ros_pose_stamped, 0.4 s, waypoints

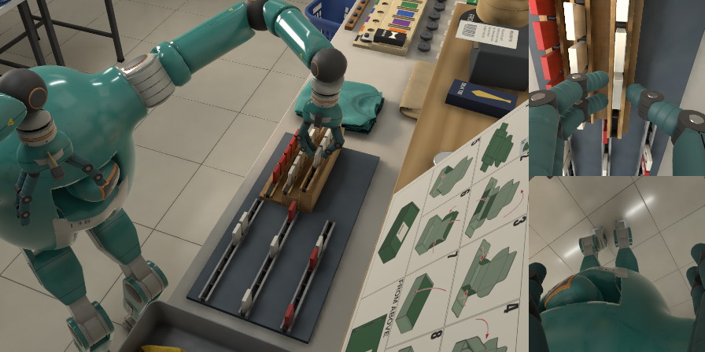R 256 -96 249, 0 -1 -100, -15 -99 1, 126, tips 0 -75 145, 12 74 147, -12 74 147. L 432 442 129, -2 -1 -100, 93 37 -2, 15, tips 0 17 145, 12 -15 147, -12 -15 147. Camera 992 -318 963, -50 51 -70, 72 70 0
right_pose: {position: {x: 0.2559, y: -0.0959, z: 0.2486}, orientation: {x: 0.997, y: -0.075, z: -0.001, w: 0.003}}
right_gripper: {position: 0.1261}
right_thumb: {thumb_x: 0.0000, thumb_y: -0.0753, thumb_z: 0.1452}
right_index: {index_x: 0.0115, index_y: 0.0740, index_z: 0.1469}
right_middle: {middle_x: -0.0115, middle_y: 0.0742, middle_z: 0.1470}
left_pose: {position: {x: 0.4321, y: 0.4422, z: 0.1288}, orientation: {x: -0.560, y: -0.828, z: 0.009, w: 0.005}}
left_gripper: {position: 0.0150}
left_thumb: {thumb_x: 0.0000, thumb_y: 0.0168, thumb_z: 0.1454}
left_index: {index_x: 0.0115, index_y: -0.0152, index_z: 0.1467}
left_middle: {middle_x: -0.0115, middle_y: -0.0153, middle_z: 0.1467}

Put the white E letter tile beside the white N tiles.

right_pose: {position: {x: 0.2561, y: -0.0959, z: 0.2484}, orientation: {x: 0.997, y: -0.075, z: -0.001, w: 0.003}}
right_thumb: {thumb_x: 0.0000, thumb_y: -0.0752, thumb_z: 0.1452}
right_index: {index_x: 0.0115, index_y: 0.0739, index_z: 0.1469}
right_middle: {middle_x: -0.0115, middle_y: 0.0741, middle_z: 0.1470}
left_pose: {position: {x: 0.4292, y: 0.4164, z: 0.1526}, orientation: {x: -0.561, y: -0.828, z: 0.009, w: 0.005}}
left_gripper: {position: 0.0208}
left_thumb: {thumb_x: 0.0000, thumb_y: 0.0191, thumb_z: 0.1453}
left_index: {index_x: 0.0115, index_y: -0.0181, index_z: 0.1467}
left_middle: {middle_x: -0.0115, middle_y: -0.0181, middle_z: 0.1467}
